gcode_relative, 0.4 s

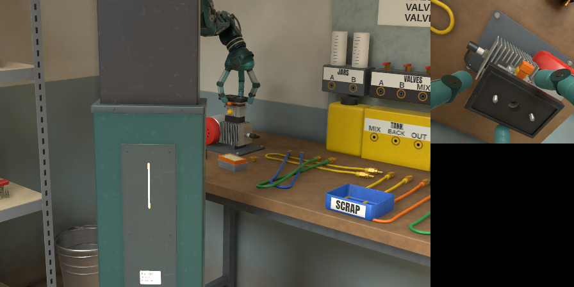R 540 -197 172, 1 0 -100, 61 79 1, 75, tips 0 -44 152, 40 23 153, -40 23 152. Base. Camera -1410 -169 505, 97 2 -24, 3 -100 1

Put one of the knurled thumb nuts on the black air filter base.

G91 G1 X0.0 Y0.0 Z11.9 A0.0 B0.0 C0.0 S76.4
M100 (thumb) 0.0 -0.8 1.0
M100 (middle) 1.3 -1.0 0.1
